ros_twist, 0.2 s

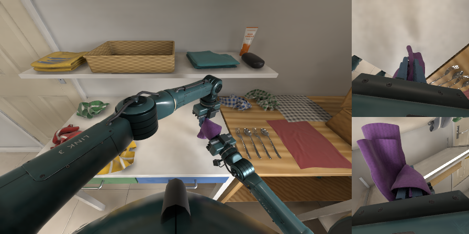R 498 -145 963, 89 44 6, -45 89 9, 9. L 531 -132 955, 1 -1 -100, 45 -89 1, 14. Base. Head 0 43. Camera 112 0 1391, 73 0 -68, 0 -100 0

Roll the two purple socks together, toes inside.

right_twist: {linear: {x: 0.000, y: 0.000, z: 0.000}, angular: {x: 0.00, y: 0.00, z: 0.00}}
right_gripper: {position: 0.010}
left_twist: {linear: {x: 0.000, y: 0.000, z: -0.005}, angular: {x: -0.01, y: -0.01, z: 0.01}}
left_gripper: {position: 0.007}
cmd_vel: {linear: {x: 0.000, y: 0.000}, angular: {z: 0.00}}
head: {pan: 0.00, tilt: 0.00}
